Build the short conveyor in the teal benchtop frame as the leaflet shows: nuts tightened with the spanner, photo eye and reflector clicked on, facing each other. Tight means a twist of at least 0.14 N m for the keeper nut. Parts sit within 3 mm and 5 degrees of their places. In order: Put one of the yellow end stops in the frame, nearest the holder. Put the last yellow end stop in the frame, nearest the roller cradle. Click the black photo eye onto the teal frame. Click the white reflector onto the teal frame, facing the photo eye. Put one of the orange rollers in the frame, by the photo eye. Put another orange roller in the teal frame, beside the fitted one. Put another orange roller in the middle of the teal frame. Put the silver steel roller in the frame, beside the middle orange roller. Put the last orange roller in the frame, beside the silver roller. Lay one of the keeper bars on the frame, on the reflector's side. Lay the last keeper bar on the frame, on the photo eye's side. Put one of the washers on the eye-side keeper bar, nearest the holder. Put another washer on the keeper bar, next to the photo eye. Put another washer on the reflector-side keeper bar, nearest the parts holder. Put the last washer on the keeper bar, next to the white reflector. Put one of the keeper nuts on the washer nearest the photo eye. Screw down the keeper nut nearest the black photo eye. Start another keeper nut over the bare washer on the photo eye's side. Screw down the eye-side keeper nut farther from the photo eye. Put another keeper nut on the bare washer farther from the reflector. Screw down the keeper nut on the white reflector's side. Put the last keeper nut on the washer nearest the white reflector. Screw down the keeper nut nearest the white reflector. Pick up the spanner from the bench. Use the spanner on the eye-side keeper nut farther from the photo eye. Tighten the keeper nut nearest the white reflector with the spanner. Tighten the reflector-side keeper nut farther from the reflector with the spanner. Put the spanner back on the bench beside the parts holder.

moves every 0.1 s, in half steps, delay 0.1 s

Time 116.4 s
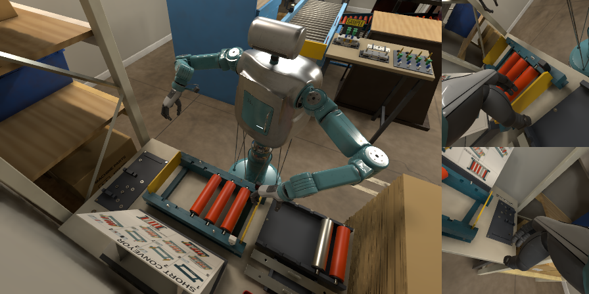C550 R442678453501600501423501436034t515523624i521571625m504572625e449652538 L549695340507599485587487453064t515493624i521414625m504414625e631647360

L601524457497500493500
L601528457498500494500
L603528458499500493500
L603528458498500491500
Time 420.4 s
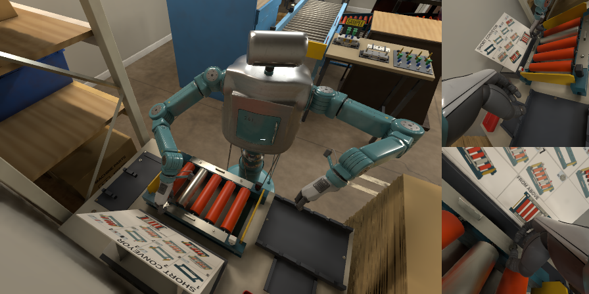C550 R443718351499600499453499412006t514532605i522562607m506544572e430668442 L575674335499600500589501545020t515471625i521436625m504436625e660633379

Rt496503500i504496500
Rt501505499i499495499
Rt504507499i496493499
Rt505505499
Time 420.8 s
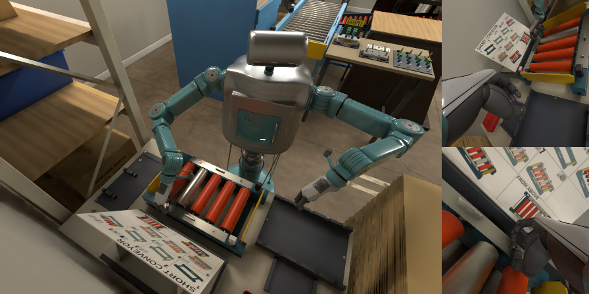C550 R443718351499600499453499412000t508536605i527557606m506544572e430668442 L575674335499600500589501545020t515471625i521436625m504436625e660633379

Ri497496499
Rt505503499
Rt505502499i497497498
Rt506502499i496497498
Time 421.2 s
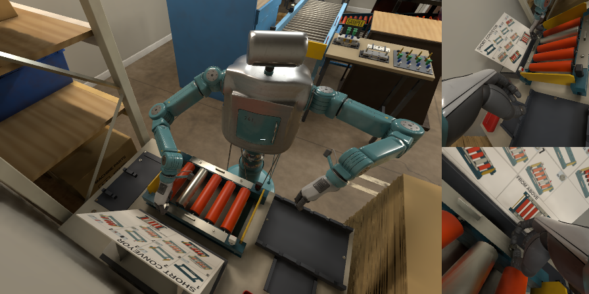C550 R443718351499600499453499412000t510537605i525556607m506544572e430668442 L575674335499600500589501545020t515471625i521436625m504436625e660633379

Rt506502498i496497497
Rt506502498i496497497
Rt506503498i497497498
Rt506503498
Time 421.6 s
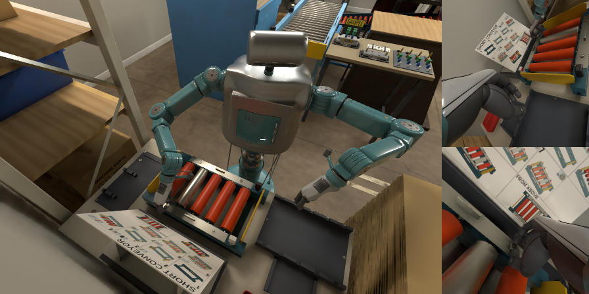C550 R442718351499600499453499412000t514536605i520557607m506544572e430668442 L575674335499600500589501545020t515471625i521436625m504436625e660633379

Rt503499500i499501500
Rt503498500i500504500
Rt502497500i499505500
Rt501497500i501504500
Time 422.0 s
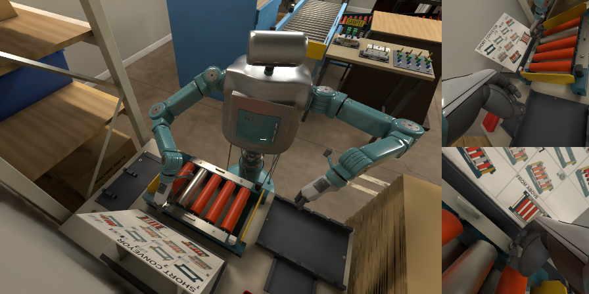C550 R443718351499600499453499412003t517534605i518560607m506544572e430668443 L575674335499600500589501545020t515471625i521436625m504436625e660633379

Rt496499500i505501500
Rt491501500i508498500
Rt489502500i509496500
Rt493503500i505496500
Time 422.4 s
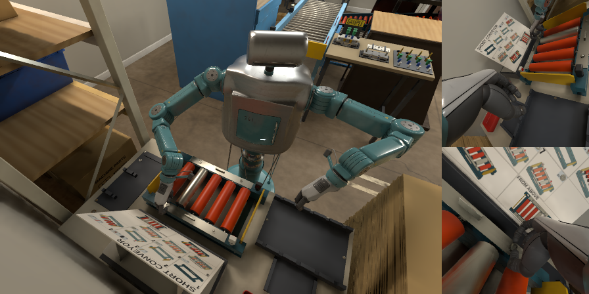C550 R443718351499600499453499412005t512533606i525561607m506544572e430668442 L575674335499600500589501545020t515471625i521436625m504436625e660633379

Rt499504499i501495499
Rt503506499i497494498
Rt505507499i496493498
Rt504504500i496496499
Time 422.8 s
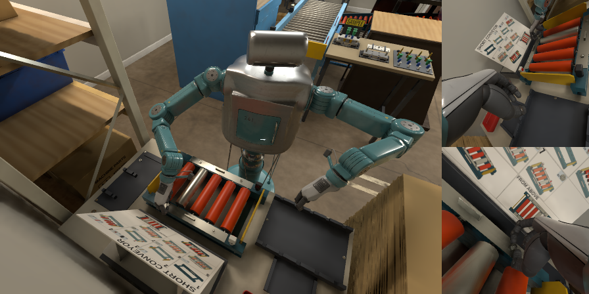C550 R443718351499600499453499412000t509537605i527556606m506544572e430668442 L575674335499600500589501545020t515471625i521436625m504436625e660633379

Rt504503499
Rt505503498
Rt505502498i497497498
Rt506502498
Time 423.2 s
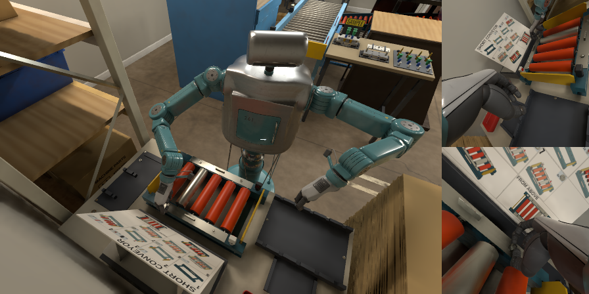C550 R443718351499600499453499412000t511537606i524556607m506544572e430668442 L575674335499600500589501545020t515471625i521436625m504436625e660633379

Rt506503498i496497497
Rt506503498
Rt506504498i498497498
Ri499496498
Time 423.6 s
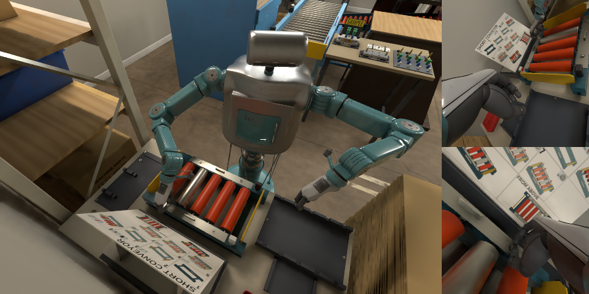C550 R443718351499600499453499412001t516535606i520558607m506544572e430668442 L575674335499600500589501545020t515471625i521436625m504436625e660633379

Rt502499500i499502500
Rt502498500i499505500
Rt500497499
Rt497498499i503503499
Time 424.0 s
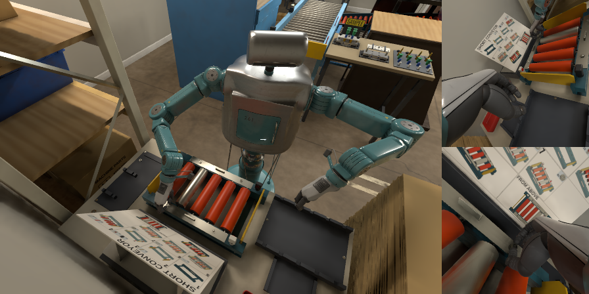C550 R443718351499600499453499412004t518533606i518561607m506544572e430668442 L575674335499600500589501545020t515471625i521436625m504436625e660633379

Rt492500500i507499500
Rt489502500i509497500
Rt491503500i507496500
Rt497504499i503495499
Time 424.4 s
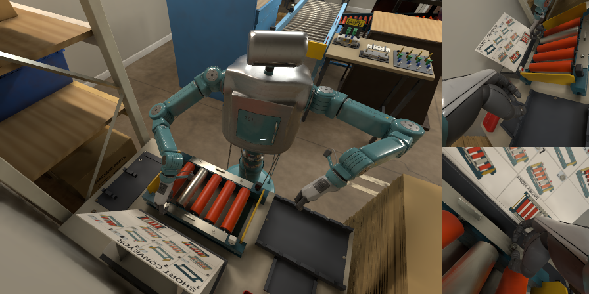C550 R443718351499600499453499412005t509533605i526561607m506544572e430668442 L575674335499600500589501545020t515471625i521436625m504436625e660633379

Rt502506500i498494499
Rt505507499i496493498
Rt505505500
Rt504503499i497496498
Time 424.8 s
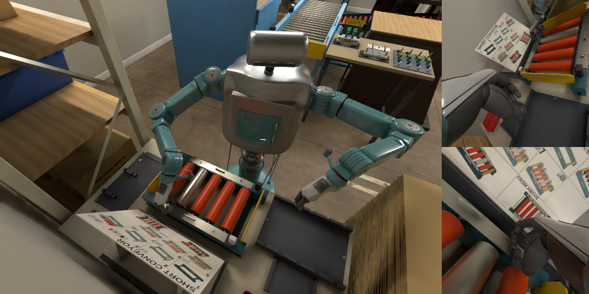C550 R443718351499600499453499412000t509538605i526556607m506544572e430668442 L575674335499600500589501545020t515471625i521436625m504436625e660633379

Rt504502499
Rt505502498i496497498
Rt506502498i496497498
Rt506502498i496497498
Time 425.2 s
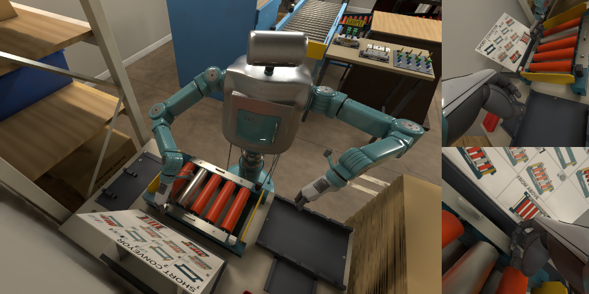C550 R443718351499600499453499412000t512537606i524556607m506544572e430668442 L575674335499600500589501545020t515471625i521436625m504436625e660633379

Rt506503498i496497498
Rt505504498
Rt505504498
Rt502499500i499501500
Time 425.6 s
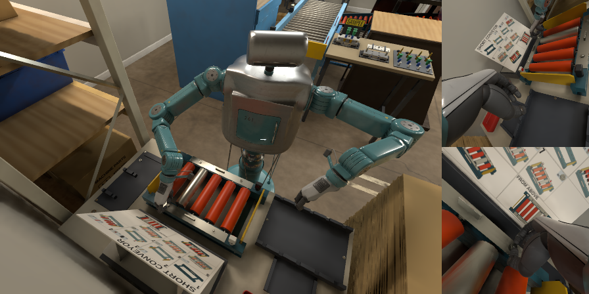C550 R443718351499600499453499412001t516535606i519558607m506544572e430668442 L575674335499600500589501545020t515471625i521436625m504436625e660633379

Rt502498499i499504499
Rt501497499i499505499
Rt499498499i502503499
Rt494500500i505501500
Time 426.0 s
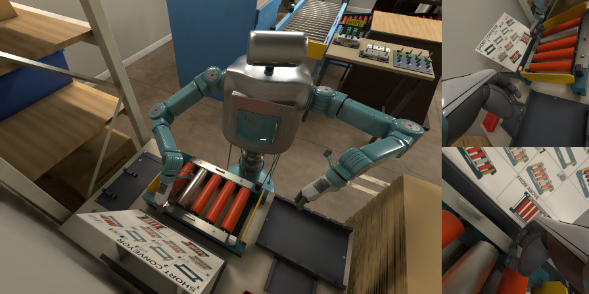C550 R443718351499600499453499412006t518532605i518562607m506544572e430668442 L575674335499600500589501545020t515471625i521436625m504436625e660633379

Rt490501500i509498500
Rt490502500i509496500
Rt494503500i505495500
Rt500505500i500494499
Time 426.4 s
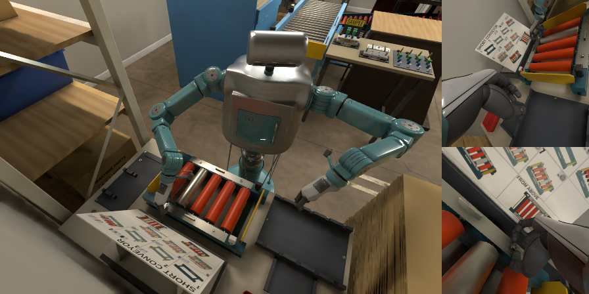C550 R443718351499600499453499412004t508533605i528560607m506544572e430668442 L575674335499600500589501545020t515471625i521436625m504436625e660633379

Rt504507500i496493499
Rt505507499i496494499
Rt504504499
R500502500t504502499i496497498
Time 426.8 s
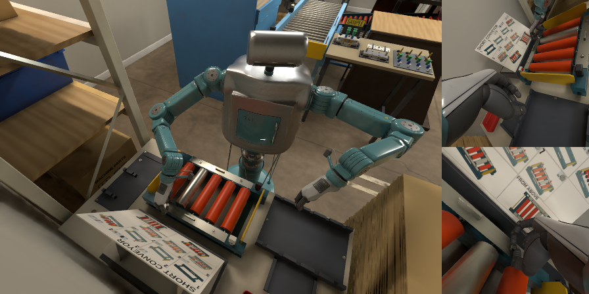C550 R443718351499600499453499412000t509538606i526555607m506544572e430668442 L575674335499600500589501545020t515471625i521436625m504436625e660633379

Rt505502498
Rt505502498i496497497
Rt506503498i497497497
Rt506503498i497497498
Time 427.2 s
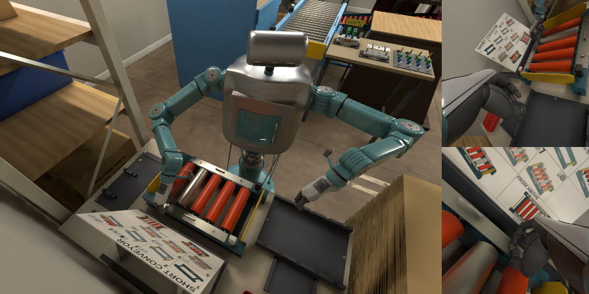C550 R443718351499600499453499412000t512536606i523557607m506544572e430668442 L575674335499600500589501545020t515471625i521436625m504436625e660633379

Rt506503498i497497498
Rt505504498
Rt504504498
Rt502499500i499502500
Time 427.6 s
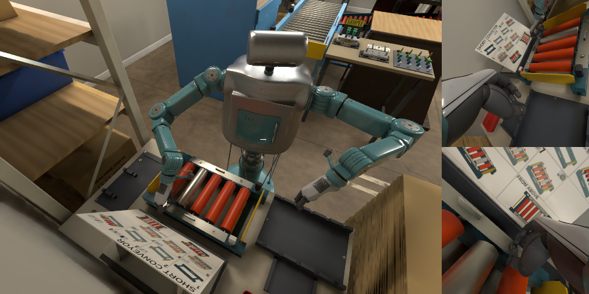C550 R443718351499600499453499412001t517535606i519558607m506544572e430668442 L575674335499600500589501545020t515471625i521436625m504436625e660633379

Rt502497500i499505500
Rt500497500i500505500
Rt496499500i504503500
Rt492501500i508499500
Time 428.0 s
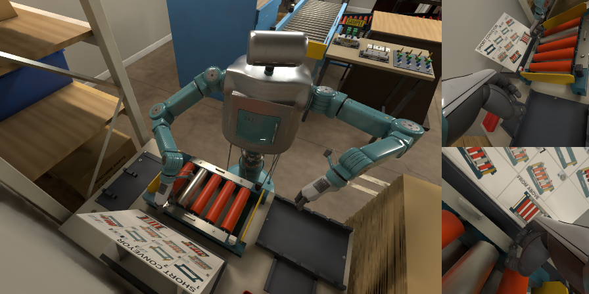C550 R443718351499600499453499412006t518532606i518563607m506544572e430668442 L575674335499600500589501545020t515471625i521436625m504436625e660633379

Rt489502500i509496500
Rt492503500i506495500
Rt497504499i502495499
Rt503506499i498494499
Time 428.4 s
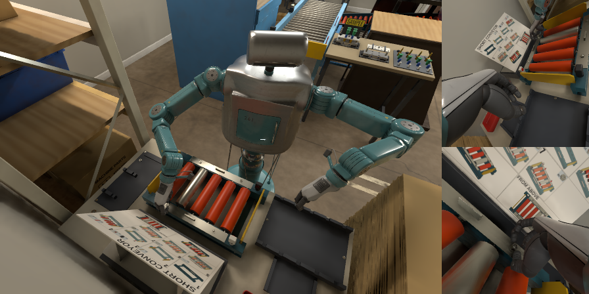C550 R443718351499600499453499412002t507534606i528559607m506544572e430668442 L575674335499600500589501545020t515471625i521436625m504436625e660633379

Rt505507498i496493498
Rt505504499
Ri496496498
Rt505502499
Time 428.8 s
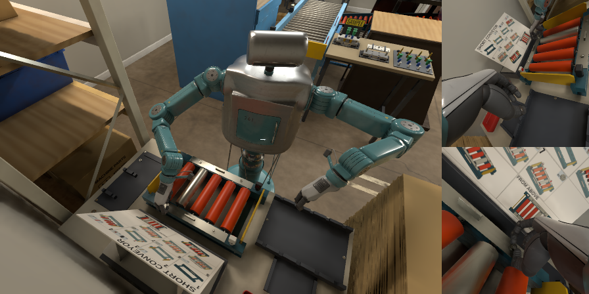C550 R443718351499600499453499412000t510538605i526555607m506544572e430668442 L575674335499600500589501545020t515471625i521436625m504436625e660633379

Ri496497498
Rt506503498
Rt506503498i496497498
Rt507503498
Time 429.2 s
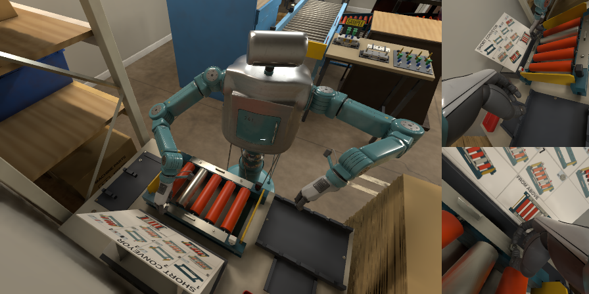C550 R443718351499600499453499412000t512536606i523557608m506544572e430668442 L575674335499600500589501545020t515471625i521436625m504436625e660633379

hold
Rt505504498i499496498
Rt502499499i499501499
Rt502498499i499504499
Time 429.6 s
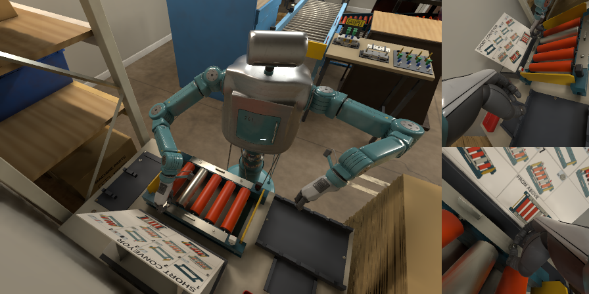C550 R443718351499600499453499412002t517534606i519558608m506544572e430668442 L575674335499600500589501545020t515471625i521436625m504436625e660633379

Rt501498499i499505499
Rt498499500i502503500
Rt493500500i506501500
Rt490501500i509497500
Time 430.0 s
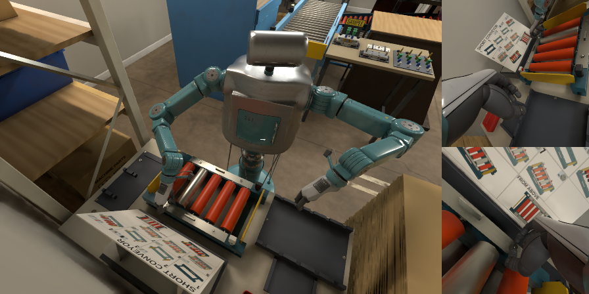C550 R443718351499600499453499412006t517532605i519562607m506544572e430668442 L575674335499600500589501545020t515471625i521436625m504436625e660633379

Rt490502500i508496500
Rt495503500i504495500
Rt501505499i499494499
Rt504507499i496493498
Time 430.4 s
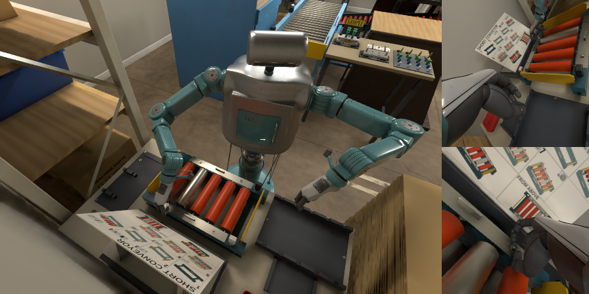C550 R443718351499600499453499412001t507535605i528558607m506544572e430668442 L575674335499600500589501545020t515471625i521436625m504436625e660633379

Rt505505499
hold
Rt505503499i497497498
Rt505502499i496497498
Rt506502499i496497498
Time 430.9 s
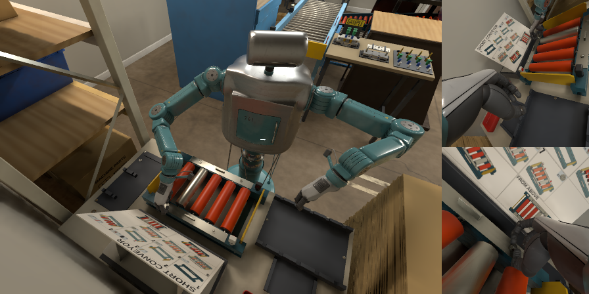C550 R443718351499600499453499412000t510537605i526556607m506544572e430668442 L575674335499600500589501545020t515471625i521436625m504436625e660633379

Rt507502498i496497498
Ri496497498
Rt506504498
Rt505504498
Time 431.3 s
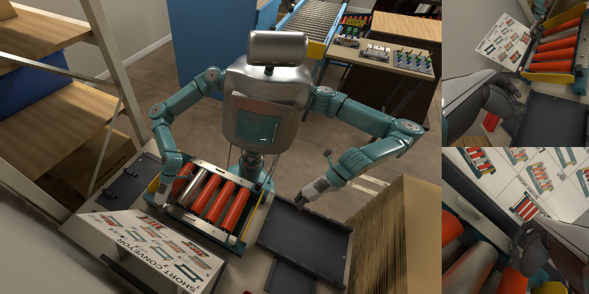C550 R443718351499600499453499412001t514535606i521558608m506544572e430668442 L575674335499600500589501545020t515471625i521436625m504436625e660633379

Rt503499500i499500500
Rt502499499i499503499
Rt502497499i499505499
Rt500498499i501504499
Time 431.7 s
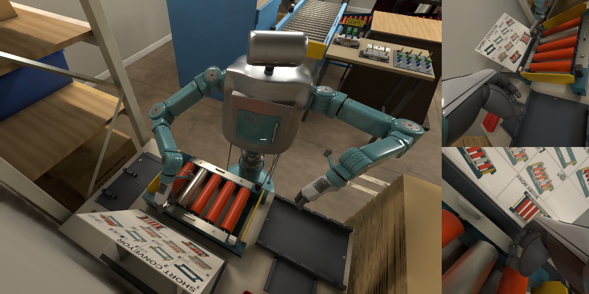C550 R443718351499600499453499412003t518534606i519559607m506544572e430668442 L575674335499600500589501545020t515471625i521436625m504436625e660633379

Rt495499500i504502500
Rt491501500i508498500
Rt489502500i509496500
Rt493503500i506495500
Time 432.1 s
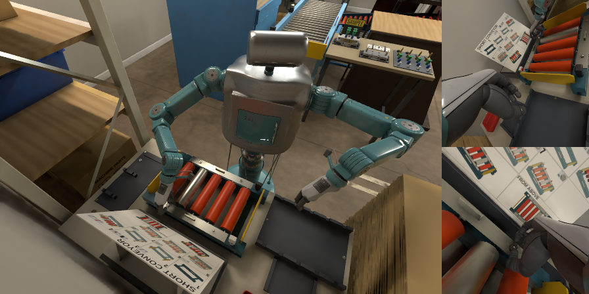C550 R443718351499600499453499412006t514532605i523563607m506544572e430668442 L575674335499600500589501545020t515471625i521436625m504436625e660633379

Rt499504500i501495500
Rt503506500i496494499
Rt505507499i496493498
Rt505504499i497495498
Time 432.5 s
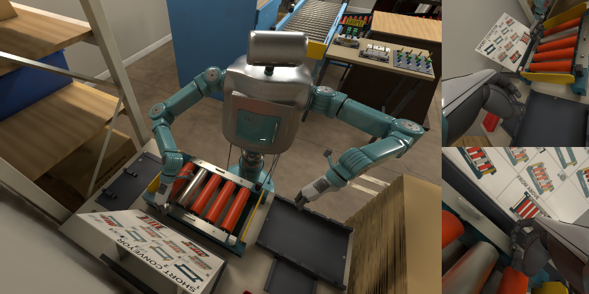C550 R443718351499600499453499412000t508536605i527556607m506544572e430668442 L575674335499600500589501545020t515471625i521436625m504436625e660633379

Ri497496498
Ri496497498
Rt505503498i496497498
Rt506502498i496497498
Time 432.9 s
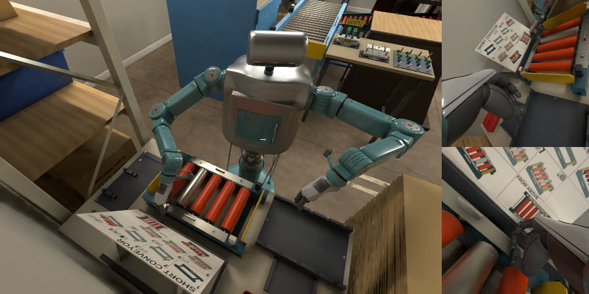C550 R443718351499600499453499412000t510537606i525556607m506544572e430668442 L575674335499600500589501545020t515471625i521436625m504436625e660633379

Rt507502498
Rt507503498i497497498
Rt506504498
R504500499t505504498
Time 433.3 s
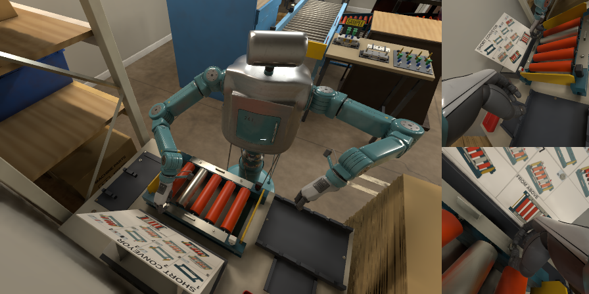C550 R442718351499600499453499412000t514536605i520557607m506544572e430668442 L575674335499600500589501545020t515471625i521436625m504436625e660633379

Rt503499500i499502500
Rt503497500i499505500
Rt501497500i499505500
Rt498498500i503503500
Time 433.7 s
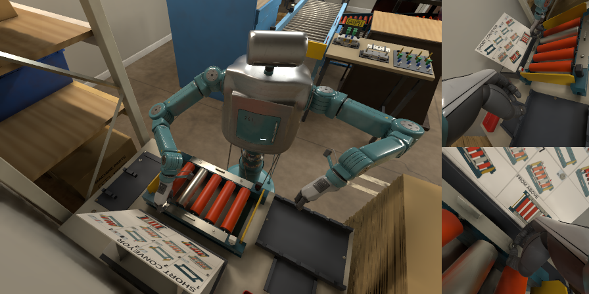C550 R443718351499600499453499412003t517534606i518560607m506544572e430668443 L575674335499600500589501545020t515471625i521436625m504436625e660633379

Rt493500500i507500500
Rt490502500i510497500
Rt491503500i507496500
Rt496504499i503495499
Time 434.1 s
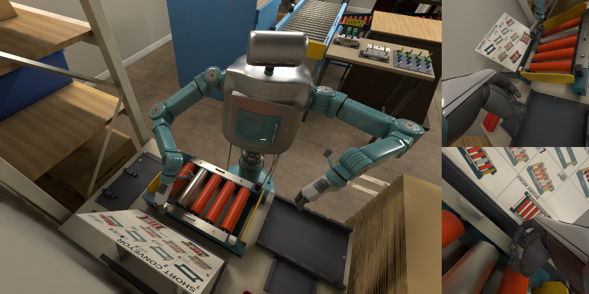C550 R443718351499600499453499412005t512533606i525562607m506544572e430668442 L575674335499600500589501545020t515471625i521436625m504436625e660633379

Rt501505499i498494498
Rt505507499i496493498
Rt505505499
Rt504503499i497496499
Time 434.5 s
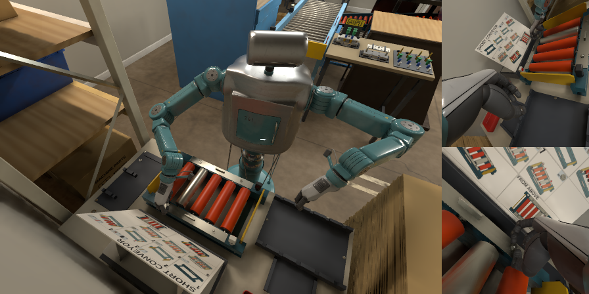C550 R443718351499600499453499412000t509537605i526556606m506544572e430668442 L575674335499600500589501545020t515471625i521436625m504436625e660633379

Rt505503498i497497498
R500502500t505502498i496497498
Rt506502498
Ri496497498
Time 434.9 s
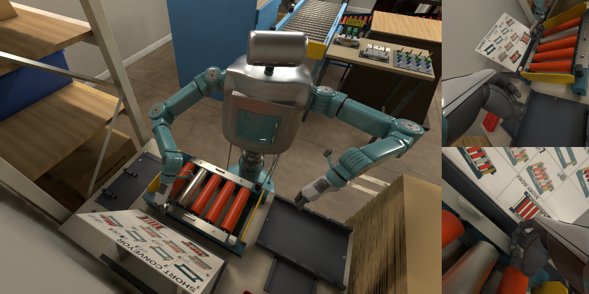C550 R443718351499600499453499412000t511537605i524556607m506544572e430668442 L575674335499600500589501545020t515471625i521436625m504436625e660633379

Rt506503498
Rt506504498i497497498
hold
Rt503499500i499501500
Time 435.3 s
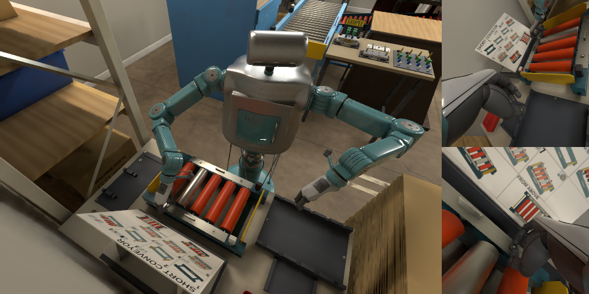C550 R443718351499600499453499412001t515535606i520558608m506544572e430668442 L575674335499600500589501545020t515471625i521436625m504436625e660633379

Rt502498499i499504499
Rt501497499i499505499
Rt499498499i501503499
Rt494500500i505501500
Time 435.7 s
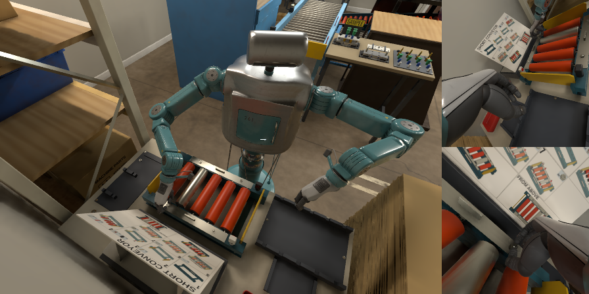C550 R443718351499600499453499412005t518533605i518561607m506544572e430668442 L575674335499600500589501545020t515471625i521436625m504436625e660633379

Rt490501500i509498500
Rt490502500i509496500
Rt494503500i505495500
Rt500505500i500494499
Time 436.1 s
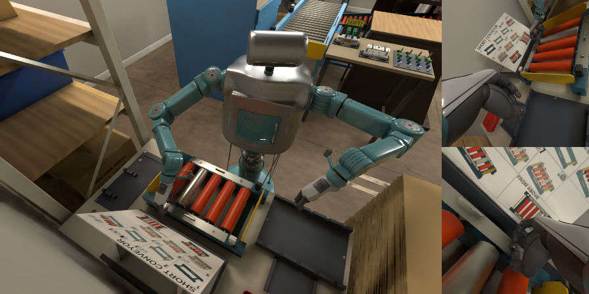C550 R443718351499600499453499412004t509533605i527561607m506544572e430668442 L575674335499600500589501545020t515471625i521436625m504436625e660633379

Rt504507499i496493498
Rt505507499i496494499
Rt504504499
Rt504502499i497497498
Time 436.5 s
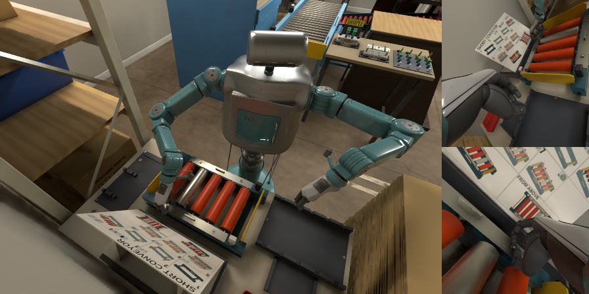C550 R443718351499600499453499412000t509538605i526555607m506544572e430668442 L575674335499600500589501545020t515471625i521436625m504436625e660633379

Rt505502499i497497498
Rt505502498i496497497
Rt506502498i496497497
Rt506503498i496497498
